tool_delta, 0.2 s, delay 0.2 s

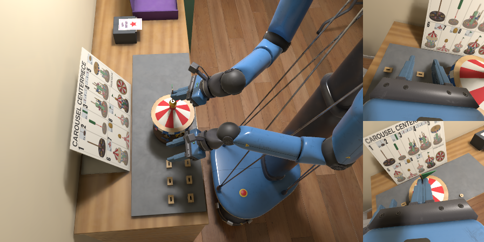R 2 822 534, -77 62 17, 22 1 98, 3. L -11 929 365, -82 57 -6, -7 0 100, 45. Base. Camera 1090, 2 88 47, 100 -3 0

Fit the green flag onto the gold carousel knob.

R495500503498501501497 L500500500 B500500500
